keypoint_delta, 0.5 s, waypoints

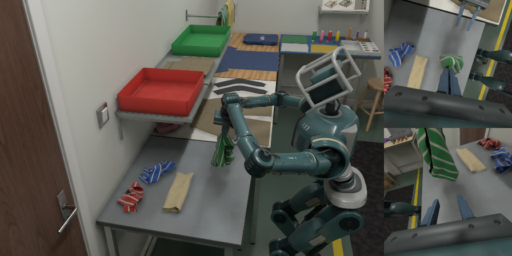R 173 977 1546, -28 54 -80, -95 -1 32, 42. L 125 824 1348, -7 93 35, 98 13 -15, 2. Base. Camera 1095, -1 51 86, 100 3 0

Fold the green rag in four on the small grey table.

R520509488487482489481482500 L502491524480512445490512451 B500500500
